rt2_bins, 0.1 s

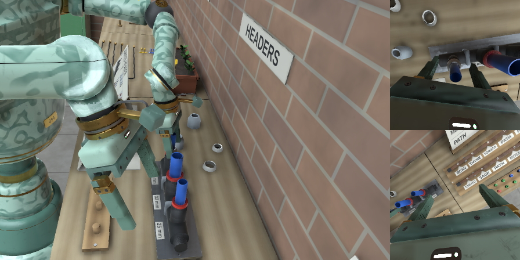R 518 -327 305, 43 -1 -90, 0 -100 1, 110. L 488 65 121, 24 -1 -97, 0 -100 1, 73. Base. Camera 630 -683 672, -10 84 -54, 97 19 12

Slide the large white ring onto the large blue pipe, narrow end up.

0 128 128 128 128 128 128 0 140 132 130 128 125 125 85 128 128 128
